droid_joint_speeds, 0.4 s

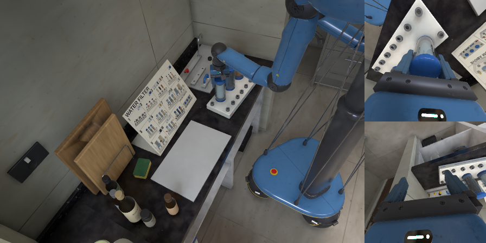R joints -26 -17 127 0 -92 0, 355 -82 992, 27 13 -95, -43 90 0, 94. L joints 20 -1 100 0 -98 -49, 412 338 919, 1 0 -100, 48 88 1, 60. Torso joints 829. Base. Camera -513 856 1988, 59 -17 -79, -44 -89 -13

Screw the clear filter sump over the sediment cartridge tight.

[0.00, 0.00, 0.00, 0.00, 0.00, 0.00, 0.00, 0.01, 0.01, -0.01, 0.01, 0.00, -1.50, 0.47, 0.000, 0.000, 0.000, 0.000]
